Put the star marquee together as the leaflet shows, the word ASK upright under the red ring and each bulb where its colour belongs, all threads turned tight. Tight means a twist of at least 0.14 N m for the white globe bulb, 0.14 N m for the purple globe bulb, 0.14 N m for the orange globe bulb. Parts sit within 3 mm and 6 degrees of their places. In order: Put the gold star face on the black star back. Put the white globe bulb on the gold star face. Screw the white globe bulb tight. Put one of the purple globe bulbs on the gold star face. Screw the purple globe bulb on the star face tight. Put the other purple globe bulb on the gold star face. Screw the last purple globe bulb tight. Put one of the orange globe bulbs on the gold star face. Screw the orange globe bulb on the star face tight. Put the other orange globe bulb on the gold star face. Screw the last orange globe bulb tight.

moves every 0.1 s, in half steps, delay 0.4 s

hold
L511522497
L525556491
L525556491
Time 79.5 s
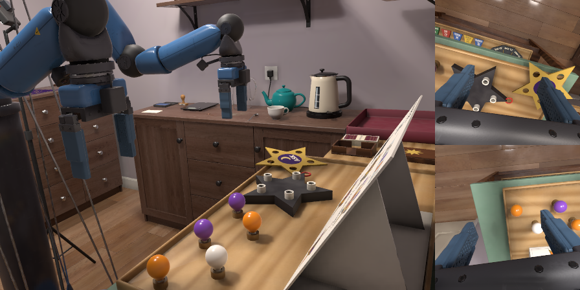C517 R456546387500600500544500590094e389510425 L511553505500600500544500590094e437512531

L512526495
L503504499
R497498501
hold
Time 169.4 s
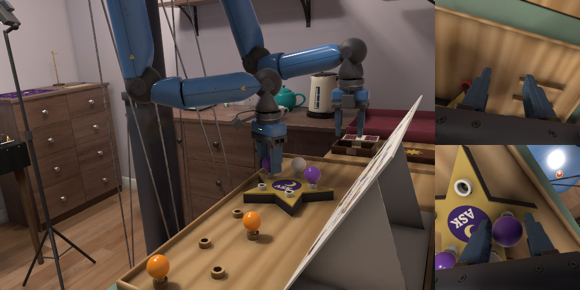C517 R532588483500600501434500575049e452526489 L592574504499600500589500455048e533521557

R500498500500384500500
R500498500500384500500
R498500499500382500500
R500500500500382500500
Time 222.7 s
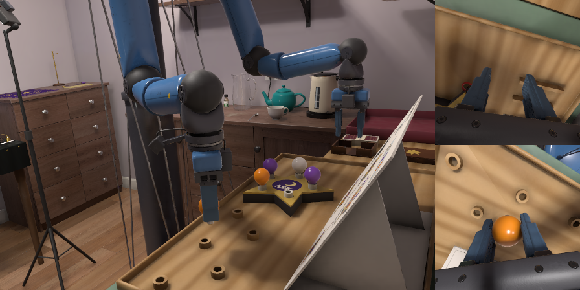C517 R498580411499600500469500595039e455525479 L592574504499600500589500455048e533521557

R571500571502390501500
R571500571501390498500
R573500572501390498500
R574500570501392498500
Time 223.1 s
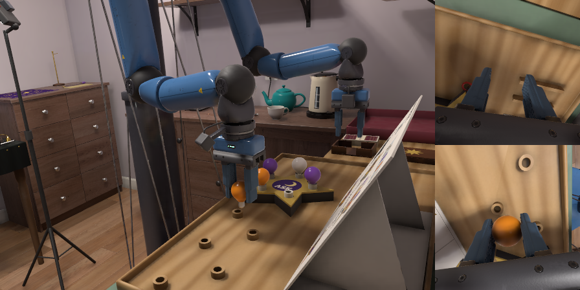C517 R514580427500600500408500540039e456525482 L592574504499600500589500455048e533521557

R569502566501396498500
R551512549501424498500
R530522529500456500500
R511516513500480500500
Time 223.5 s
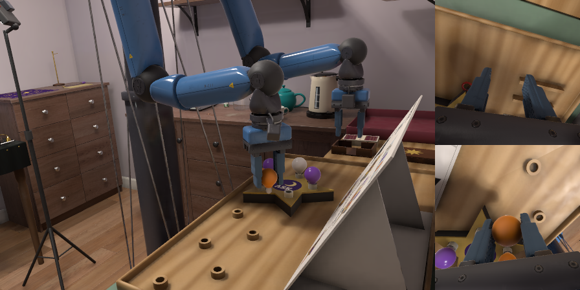C517 R530580443499600500409499458039e461524482 L592574504499600500589500455048e533521557

hold
hold
hold
R500500500
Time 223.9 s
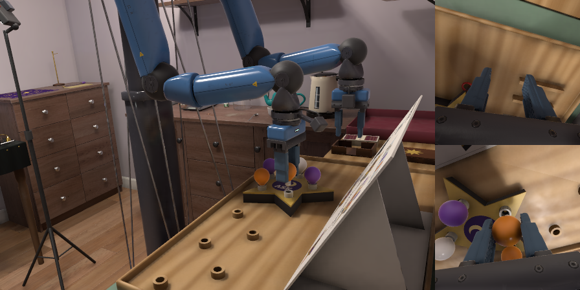C517 R539583452499600499441499420039e465524482 L592574504499600500589500455048e533521557

hold
hold
R500506500502500501500
R498512499
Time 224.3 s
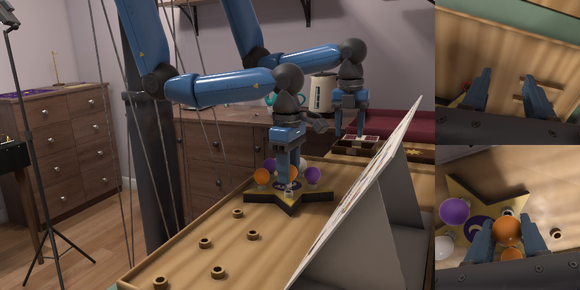C517 R539583452500600499441500419039e465524482 L592574504499600500589500455048e533521557

R498512499
R500512500
R500514500
R500512500501508498500
R500506500501550498500
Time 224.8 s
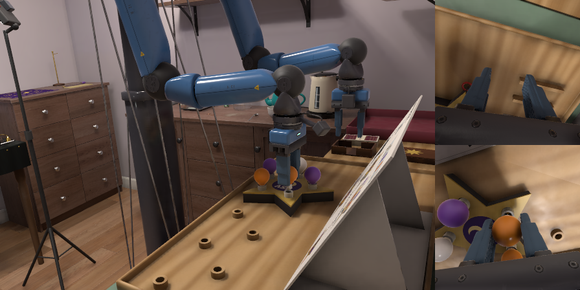C517 R539585452499600500441500419039e466524482 L592574504499600500589500455048e533521557

R500504500500594500500
R500504500499614502500
R500504500499618502500
R500504500500618500500
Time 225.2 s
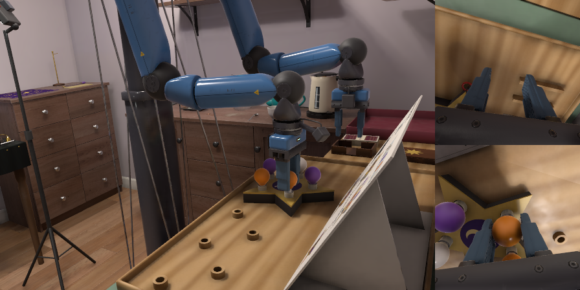C517 R539588452500600501435501424039e466524482 L592574504499600500589500455048e533520557

R500504500500618500500
R498504499500618500500
R498504499502618501500
R498504499502618501500
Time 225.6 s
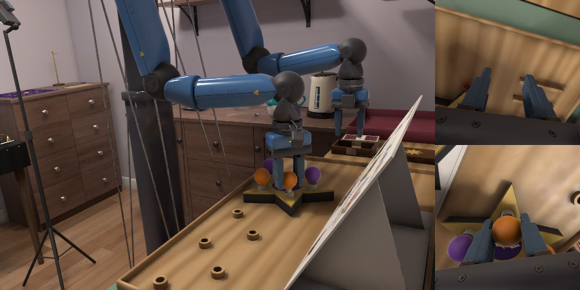C517 R540588452500600500400500499039e466524482 L592574504499600500589500455048e533520557

R498502499499618502500
R498502499499618502500
R497502501502620501500
R497502501500618500500
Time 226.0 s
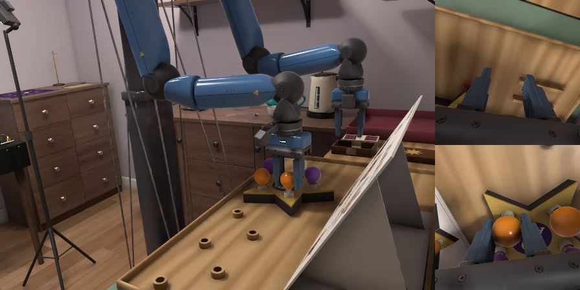C517 R540588452500600501436500577039e466524482 L592574504499600500589500455048e533521557

R497502501500618500500
R497502501502618501500
R499502502502618501500
R499502502500618500500
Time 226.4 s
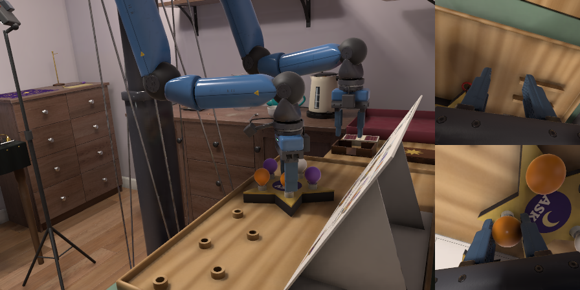C517 R540588452500600500521500598039e466524482 L592574504499600500589500455048e533521557

R499502502500616500500
R499502502500616500500
R499502502502618501500
R499502502502618501500
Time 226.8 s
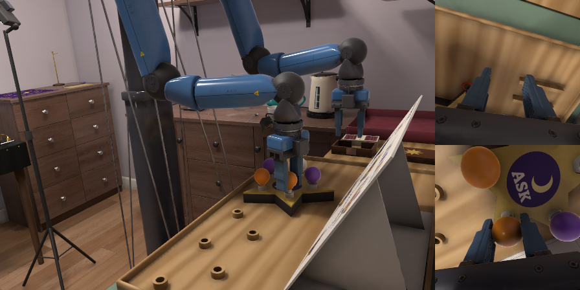C517 R540588452500600500590500544039e466524482 L592574504499600500589500455048e533521557

R499502502499618502500
R499502502499618502500
R499502502500616500500
R501502503500616500500
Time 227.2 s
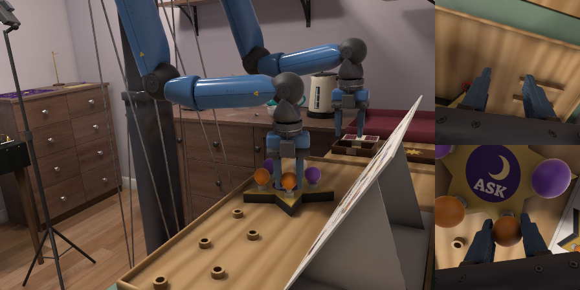C517 R539588452500600501591500458039e466524482 L592574504499600500589500455048e533521557

R502502501500610500500
R502502501500568500500
hold
hold
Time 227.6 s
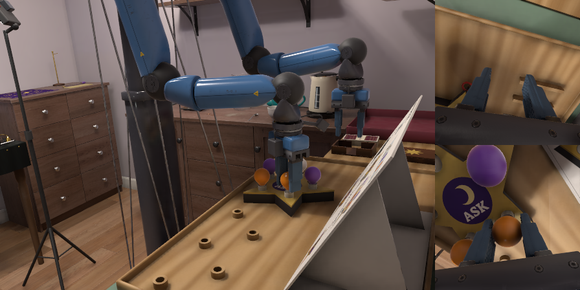C517 R539588452500600500524500403039e466524482 L592574504499600500589500455048e533521557

R500502500500500500500
hold
R500502500500500500510
hold
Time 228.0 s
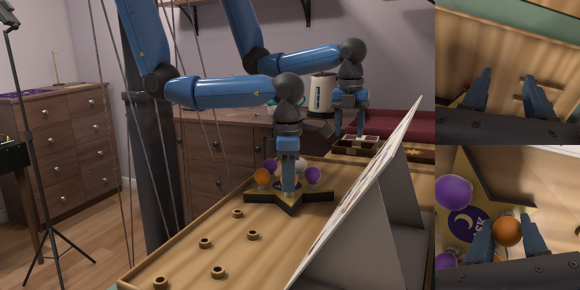C517 R539588452500600500482500402039e466524482 L592574504499600500589500455048e533521557

hold
hold
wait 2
R502498501500490500500
R500498500500450500500
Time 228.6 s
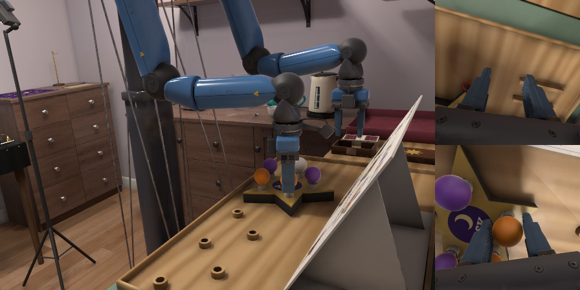C517 R539589452500600500482500402049e466524482 L592574504499600500589500455048e533521557

R500500500501406498500
R500500500501386498500
R500498500500382500500
R500498500500382500500
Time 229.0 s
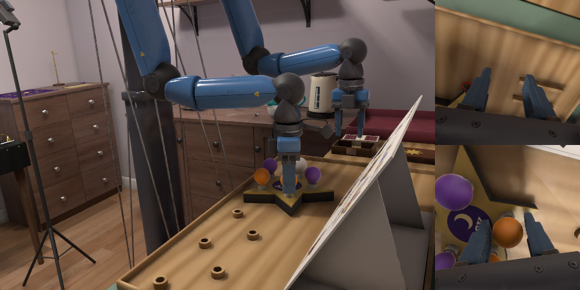C517 R540589452500600500499500400049e466524482 L592574504499600500589500455048e533521557

R500500500500382500500
R500500500500384500500
R499498502500384500500
R499498502500382500500
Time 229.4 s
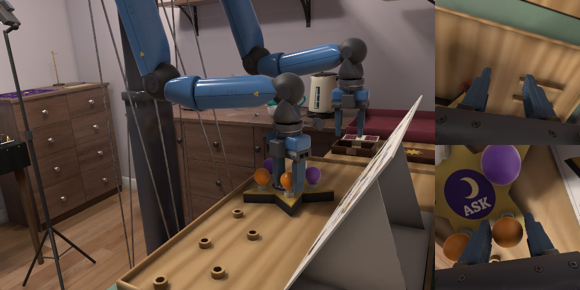C517 R540588452500600500576500435049e466524482 L592574504499600500589500455048e533521557

R500500500500382500500
R500500500501384498500
R500498500501384498500
R498498499500382500500
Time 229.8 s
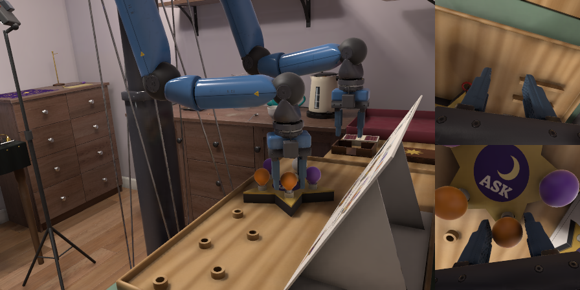C517 R539588452500600500598500519049e466524482 L592574504499600500589500455048e533521557

R498500499500382500500
R500500500500382500500
R500498500500384500500
R500498500500384500500
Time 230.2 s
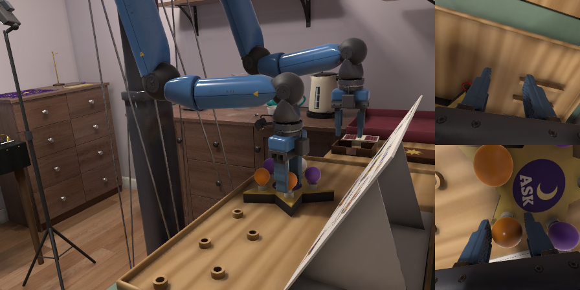C517 R539588452500600501546499589049e466524482 L592574504499600500589500455048e533521557

R500500500500382500500
R500500500500382500500
R500498500501384498500
R499498502501384498500
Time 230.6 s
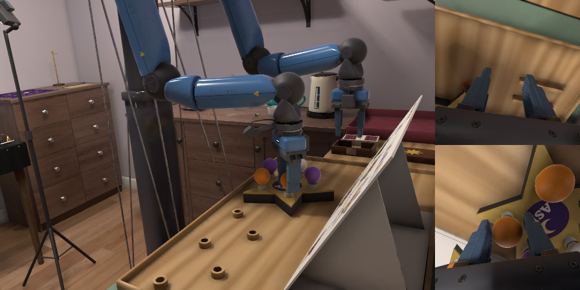C517 R539588452500600501460499592049e466524482 L592574504499600500589500455048e533521557

R499500502498382499500
R500500500498382499500
R500498500500382500500
R500498500500384500500
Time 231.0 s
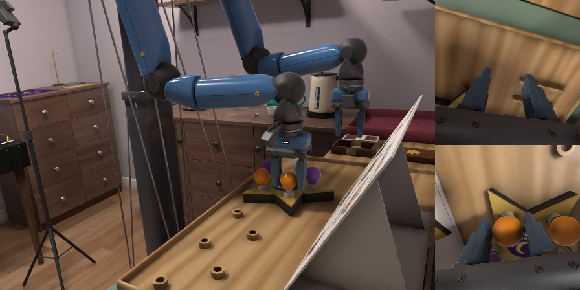C517 R540588452500600501403500526049e466524482 L592574504499600500589500455048e533521557

R500500500501392498496
R500500500501432498500
hold
hold
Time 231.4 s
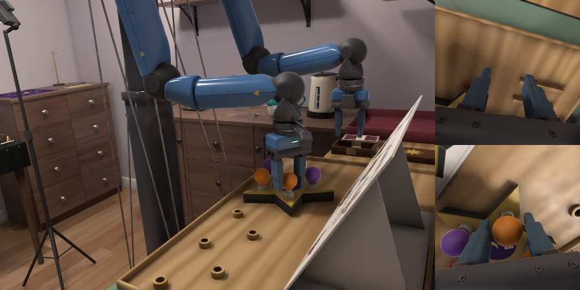C517 R540588452500600500420500440049e466524482 L592574504499600500589500455048e533521557

R498500499500500500496
hold
R500498500500500500496
hold
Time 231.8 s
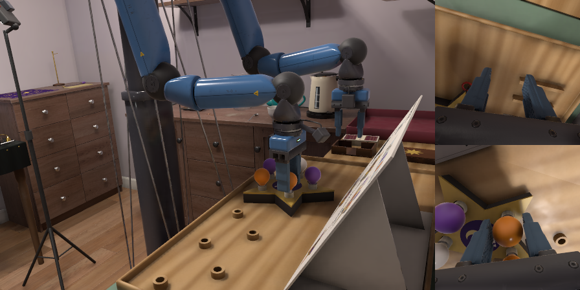C517 R540588452500600500441501419045e466524482 L592574504499600500589500455048e533521557

R500498500500508500496
R500500500500550500500
R500500500500594500496
R500500500499614502500
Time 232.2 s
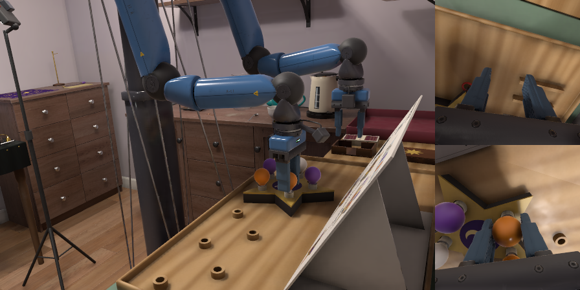C517 R539588452500600501441501419039e465524482 L592574504499600500589500455048e533521557

R500500500499616502500
R500500500500616500500
R500500500500618500500
R500500500502618501500
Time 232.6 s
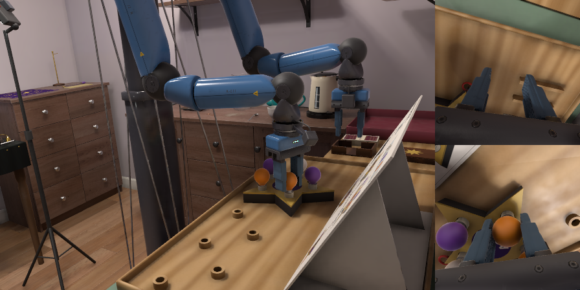C517 R539588452500600500406500466039e466524482 L592574504499600500589500455048e533521557

R500500500502618501500
R500500500499618502500
R499500502499616502500
R499500502502616501500
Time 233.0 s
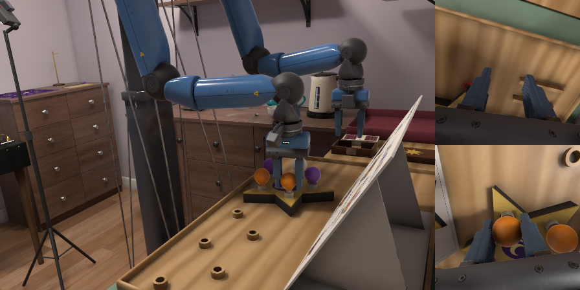C517 R540588452500600501415500552039e466524482 L592574504499600500589500455048e533521557

R499500502502618501500
R499500502500618500500
R499500502500616500500
R499500502500616500500
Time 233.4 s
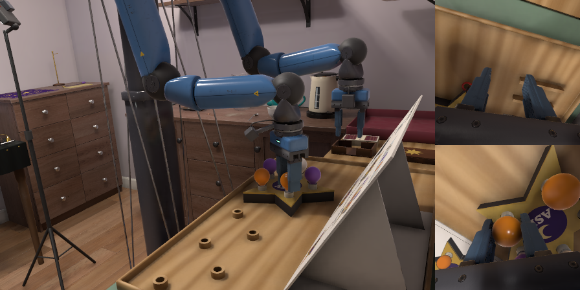C517 R540588452500600500487500599039e466524482 L592574504499600500589500455048e533521557

R499500502500618500500
R499500502500618500500
R499502502502618501500
R499502502502618501500
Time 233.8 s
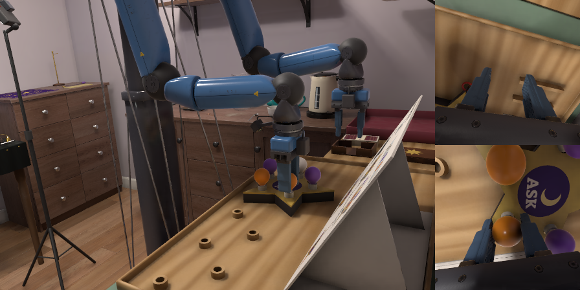C517 R540589452500600500569500572039e466524482 L592574504499600500589500455048e533521557

R499502502500618500500
R499502502499616502500
R499502502499616502500
R499502502500618500500
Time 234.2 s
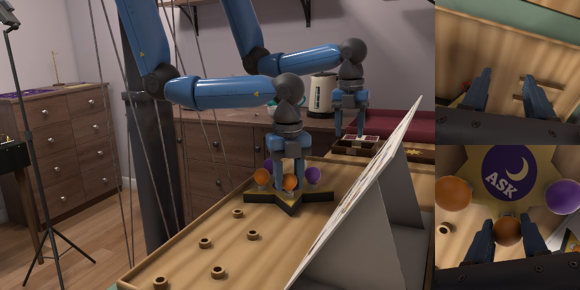C517 R539589452500600501599500490039e466524482 L592574504499600500589500455048e533520557

R499502502500618500500
R499502502502618501500
R500502500502608501500
R500502500500568500500
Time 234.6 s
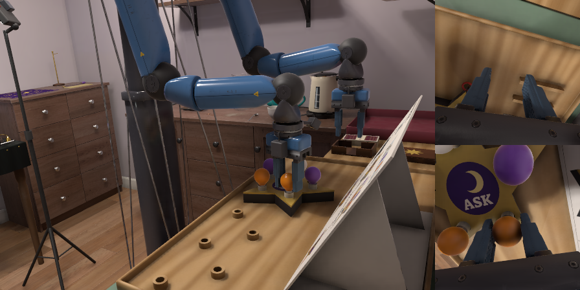C517 R539589452500600500554500416039e466524482 L592574504499600500589500455048e533521557

hold
hold
R500502500500500500500
hold
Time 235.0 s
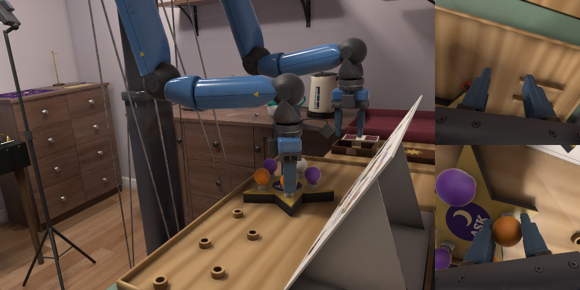C517 R539589452500600500484500401039e466524482 L592574504499600500589500455048e533521557

R500502500500500500510
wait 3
R500500500500498500500
hold
R500498500500492500500
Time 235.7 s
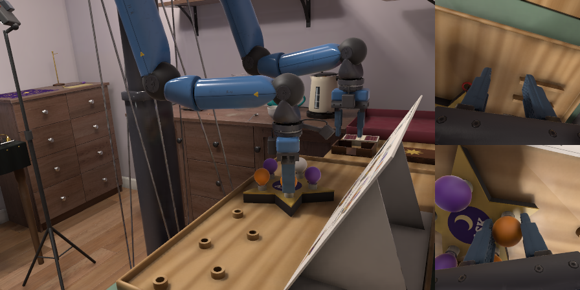C517 R539589452500600500482500402040e466524482 L592574504499600500589500455048e533521557

R500498500500450500500
R500498500500406500500
R500500500500386500500
R500500500501382498500
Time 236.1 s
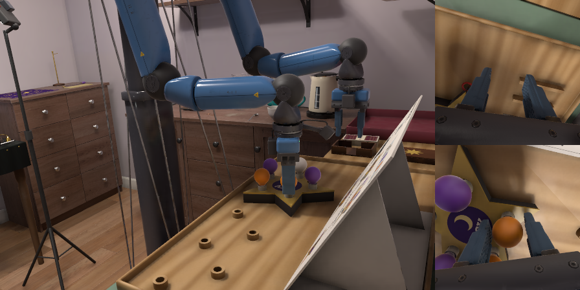C517 R539589452500600501483501401049e466524482 L592574504499600500589500455048e533521557

R500500500501384498500
R500498500500384500500
R499498502500382500500
R499500502500382500500
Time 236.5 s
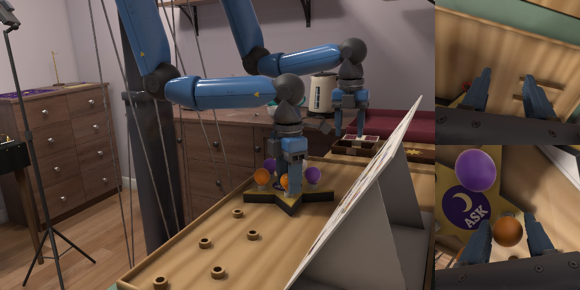C517 R539589452500600500551501414049e466524482 L592574504499600500589500455048e533521557

R500500500500384500500
R500500500501384498500
R500500500501382498500
R500500500500382500500
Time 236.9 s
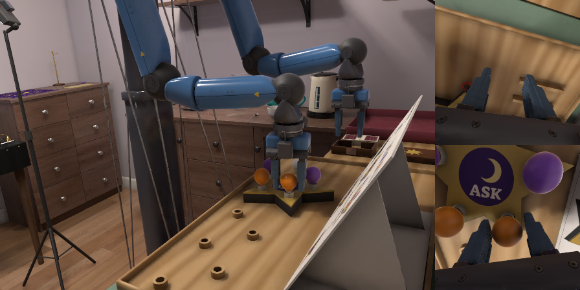C517 R539589452500600501599500486049e466524482 L592574504499600500589500455048e533521557

R500498500500382500500
R500498500500384500500
R500500500500384500500
R500500500500382500500
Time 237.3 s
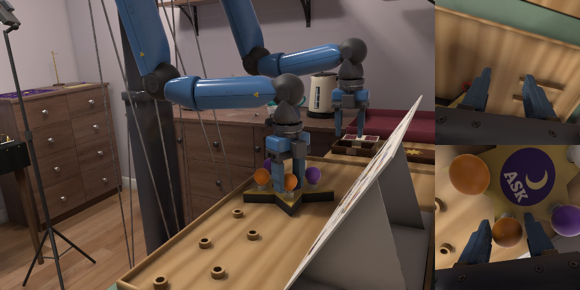C517 R540589452500600501573499569049e466524482 L592574504499600500589500455048e533521557

R500498500501382498500
R500498500501384498500
R498500499498384499500
R498500499498382499500
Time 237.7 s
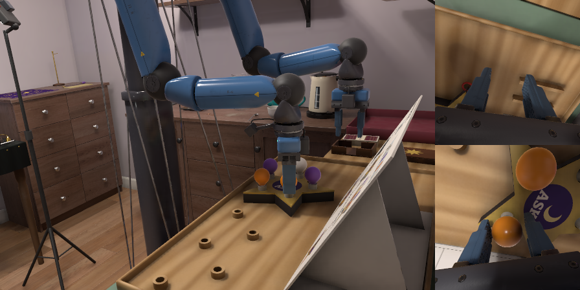C517 R540589452500600501492499600049e466523482 L592574504499600500589500455048e533521557

R499500502500382500500
R499498502500382500500
R500498500500384500500
R500500500500384500500
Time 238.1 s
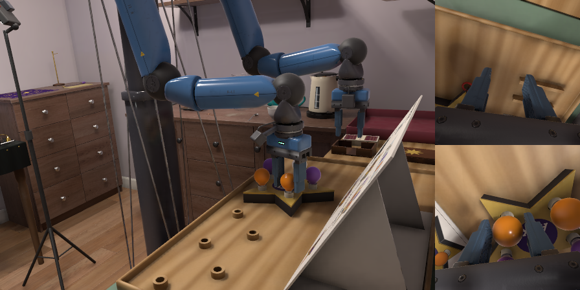C517 R539589452500600500417500556049e466524482 L592574504499600500589500455048e533521557

R500500500501382498500
R500500500501390498496
R500498500500432500500
hold
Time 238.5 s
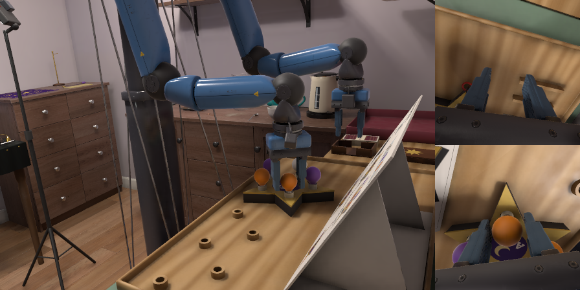C517 R539589452500600500404500470049e466524482 L592574504499600500589500455048e533521557

R500500500
R500500500500500500496
R500500500500500500496
R500500500500500500496
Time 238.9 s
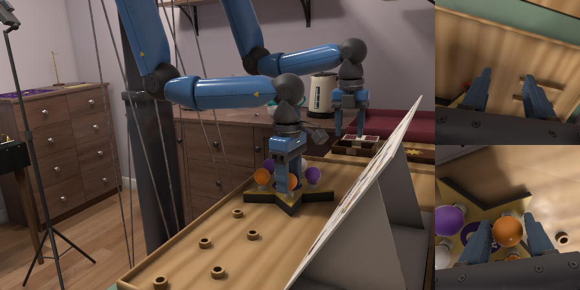C517 R540589452500600500441500419049e466524482 L592574504499600500589500455048e533521557

R500500500500500500496
hold
R499500502500500500496
hold
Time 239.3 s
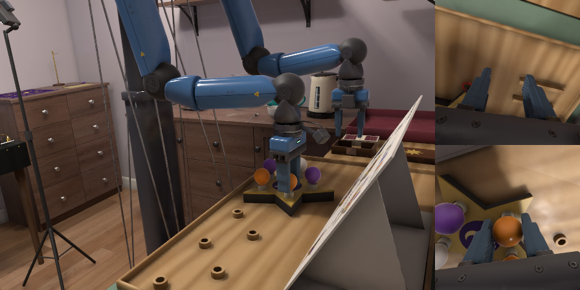C517 R539589452500600500441500419040e466524482 L592574504499600500589500455048e533521557

R499500502500500500506
R499500502500508500500
R499500502500550500500
R499500502500594500500
R499500502500614500500
R499500502500618500500
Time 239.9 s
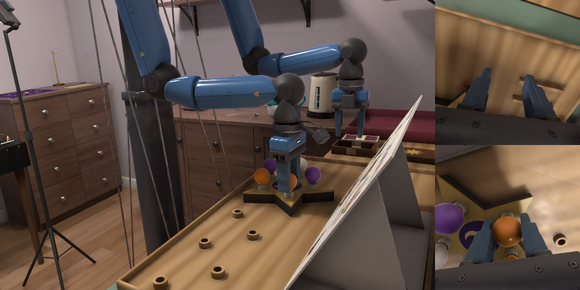C517 R539589452500600500439500421039e466524482 L592574504499600500589500455048e533521557

R499500502500618500500
R499500502500618500500
R499500502502618501500
R499500502502618501500
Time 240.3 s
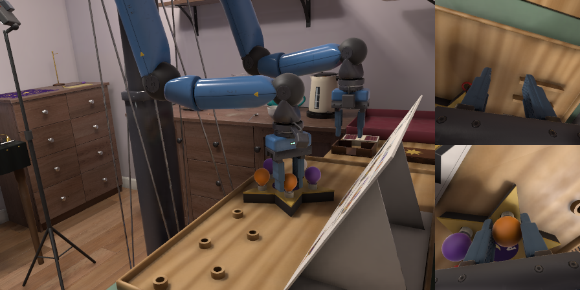C517 R539589452500600500401500488039e465524482 L592574504499600500589500455048e533521557

R499500502499618502500
R499500502499616502500
R499500502502616501500
R500500500502618501500
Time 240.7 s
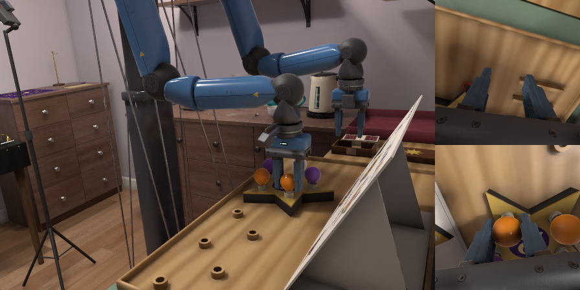C517 R539589452501600501429500570039e465524482 L592574504499600500589500455048e533521557

R500500500500618500500
R500502500500618500500
R500502500500618500500
R500502500500618500500
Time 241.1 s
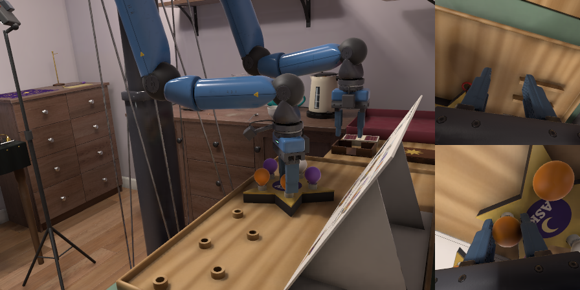C517 R539589452500600500510500600039e466524482 L592574504499600500589500455048e533521557

R500502500500616500500
R500502500500618500500
R500502500500618500500
R500502500500616500500
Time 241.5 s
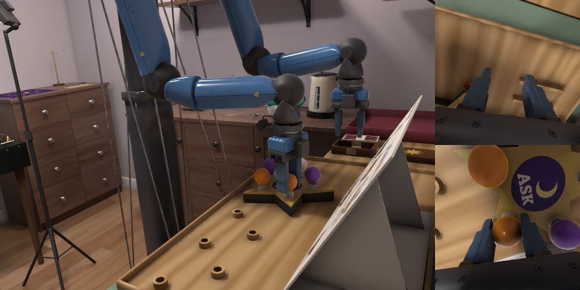C517 R539589452500600500584500554039e466524482 L592574504499600500589500455048e533520557

R500502500500616500500
R500502500500618500500
R499502502500618500500
R499502502502618501500
